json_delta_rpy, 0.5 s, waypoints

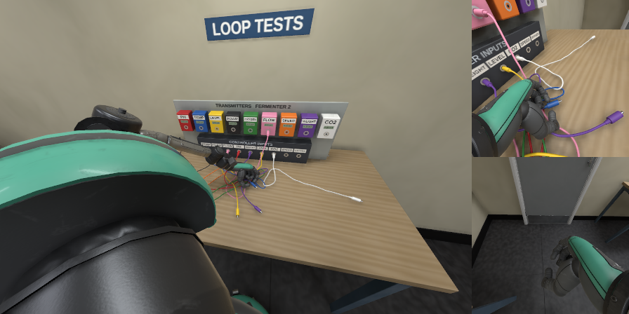R 419 -418 177, 38 26 -89, 26 -95 -17, 10, tips 18 29 106, 18 65 108, 7 43 74, -10 40 66, -22 39 59. L 408 408 5, -2 -46 -89, -100 5 -1, 10, tips 18 -30 106, 17 -65 108, 6 -44 74, -10 -40 66, -21 -39 60. Base. Head 51 37. Camera 87 67 559, 45 63 -64, 78 -62 -6

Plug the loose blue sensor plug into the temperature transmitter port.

{"right": {"position": {"x": 0.5, "y": 0.6, "z": 0.5}, "grip": 0.11, "thumb": {"thumb_x": -0.1, "thumb_y": -0.3, "thumb_z": 0.5}, "index": {"index_x": -0.1, "index_y": 0.2, "index_z": 0.4}, "middle": {"middle_x": 0.0, "middle_y": 0.1, "middle_z": 0.2}, "ring": {"ring_x": 0.0, "ring_y": 0.0, "ring_z": 0.1}, "little": {"little_x": 0.1, "little_y": -0.1, "little_z": 0.0}}, "left": {"position": {"x": -1.0, "y": -1.6, "z": -2.5}, "rotation": {"roll": 2.5, "pitch": 0.6, "yaw": 0.5}, "thumb": {"thumb_x": 0.0, "thumb_y": -0.4, "thumb_z": -0.7}, "index": {"index_x": 0.3, "index_y": 0.9, "index_z": 0.2}, "middle": {"middle_x": 0.8, "middle_y": 0.6, "middle_z": 0.5}, "ring": {"ring_x": -0.5, "ring_y": -0.3, "ring_z": 0.3}, "little": {"little_x": 0.2, "little_y": 0.1, "little_z": -0.4}}, "base": {"forward": -0.3, "left": 0.3, "turn_left": 0.0}}
